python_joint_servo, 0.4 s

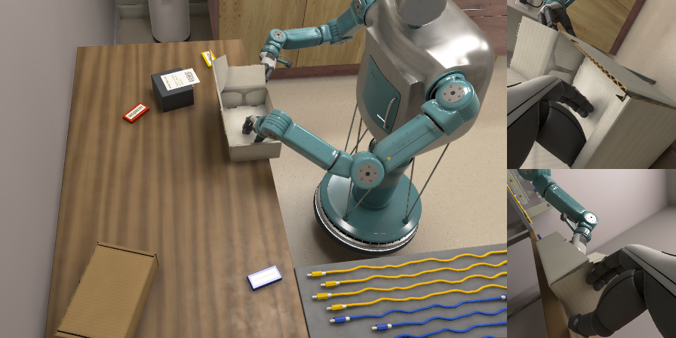R joints 2 36 6 112 114 -46 -92, 487 -224 819, 61 51 -60, 19 65 74, 50, tips 15 14 124, 21 78 125, 4 79 125. L joints 64 9 -44 78 64 -74 -66, 588 -21 797, 35 -10 -93, 23 97 -2, 70, tips 12 -4 124, 18 -88 124, 4 -88 125. Torso joints 189. Base. Camera 976 913 1940, -25 -57 -79, -94 33 6
right.servo_j([0.031, 0.621, 0.112, 1.951, 1.996, -0.809, -1.609])
right.gripper.move(0.050)
right.move_thumb(0.015, 0.014, 0.124)
right.move_index(0.021, 0.078, 0.125)
right.move_middle(0.004, 0.079, 0.125)
left.servo_j([1.115, 0.149, -0.765, 1.354, 1.112, -1.299, -1.158])
left.gripper.move(0.070)
left.move_thumb(0.012, -0.004, 0.124)
left.move_index(0.018, -0.088, 0.124)
left.move_middle(0.004, -0.088, 0.125)
torso.move(0.189)
base.move(0.000, 0.000, 0.000)

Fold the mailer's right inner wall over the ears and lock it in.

right.servo_j([0.079, 0.498, 0.163, 1.870, 2.161, -0.932, -1.727])
right.gripper.move(0.053)
right.move_thumb(0.015, 0.015, 0.124)
right.move_index(0.022, 0.083, 0.125)
right.move_middle(0.004, 0.083, 0.124)
left.servo_j([1.106, 0.143, -0.777, 1.314, 1.110, -1.292, -1.188])
left.gripper.move(0.067)
left.move_thumb(0.015, -0.006, 0.124)
left.move_index(0.021, -0.088, 0.125)
torso.move(0.188)
